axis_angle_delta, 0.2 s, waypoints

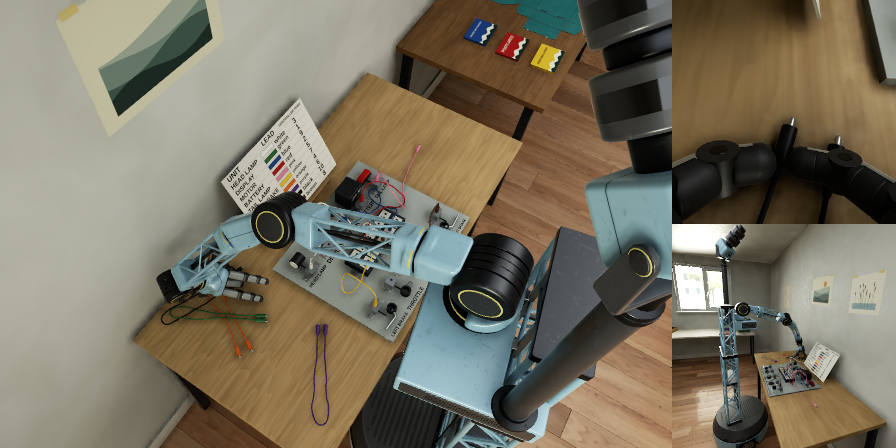R 778 -66 10, -25 -66 -71, -96 23 13, 6, tips 0 -17 158, 30 121 160, 0 12 160, -30 124 157. Base. Camera 168 583 1657, 19 -49 -85, -93 -38 0

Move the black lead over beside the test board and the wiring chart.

position: 0.0 0.0 1.4; gripper: 0.0; thumb: 0.0 0.3 -0.2; index: 0.0 -0.1 0.0; middle: 0.0 -0.7 -0.3; ring: 0.0 -0.3 0.2
base: 0.0 0.0 0.0
